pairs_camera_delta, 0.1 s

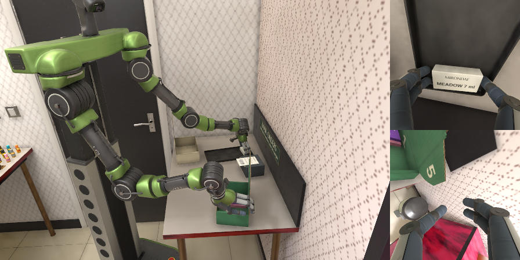R 199 309 992, 81 50 31, 58 -56 -59, 30, tips 0 -24 145, 12 23 146, -12 23 146. L 332 135 1722, 27 85 46, -21 -41 89, 91, tips 0 55 145, 12 -54 147, -12 -53 146. Base. Camera 1797, -6 -89 -45

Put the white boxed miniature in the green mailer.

R: position x=+0 y=+0 z=+0 grip=+1 thumb thumb_x=+0 thumb_y=+0 thumb_z=+0 index index_x=+0 index_y=+0 index_z=+0 middle middle_x=+0 middle_y=+0 middle_z=+0 | L: position x=+0 y=+1 z=+0 rotation rx=+0.0 ry=+0.4 rz=+0.3 grip=-6 thumb thumb_x=+0 thumb_y=-5 thumb_z=+0 index index_x=+0 index_y=+4 index_z=+0 middle middle_x=+0 middle_y=+5 middle_z=+0 | base forward=+0 left=+0 turn_left=+0.0
